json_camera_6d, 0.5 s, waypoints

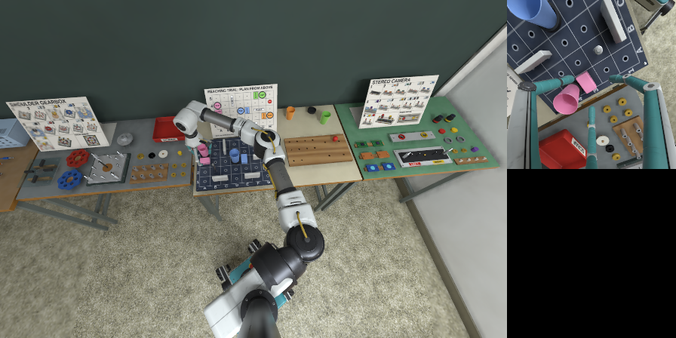R -286 -68 1074, 0 46 89, -83 50 -26, 80, tips 0 -46 200, 40 23 199, -40 24 200. Base. Head -36 62. Camera 1030, 0 -46 -89
{"arm": {"position": [-0.286, -0.068, 1.074], "rotation": [0.563, 0.732, -0.383, -0.826, 0.499, -0.260], "gripper": 0.080, "thumb": [0.000, -0.046, 0.200], "index": [0.040, 0.023, 0.199], "middle": [-0.040, 0.024, 0.200]}, "base": [0.000, 0.000, 0.000], "head": [-0.631, 1.084]}

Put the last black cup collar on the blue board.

{"arm": {"position": [-0.286, -0.086, 1.041], "rotation": [0.572, 0.726, -0.383, -0.821, 0.507, -0.264], "gripper": 0.080, "thumb": [0.000, -0.047, 0.200], "index": [0.040, 0.023, 0.199], "middle": [-0.040, 0.024, 0.200]}, "base": [0.000, 0.000, 0.000], "head": [-0.628, 1.084]}
